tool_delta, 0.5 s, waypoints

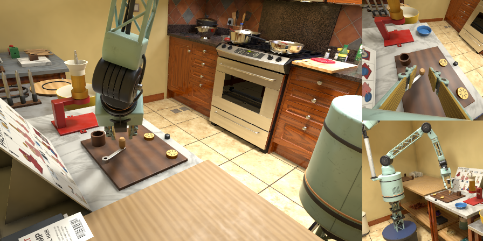R -174 421 727, -14 76 63, 98 0 22, 44. Base. Camera 1299, 3 44 90, 100 -7 0

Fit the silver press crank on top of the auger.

R488500535498499501500 B500500500
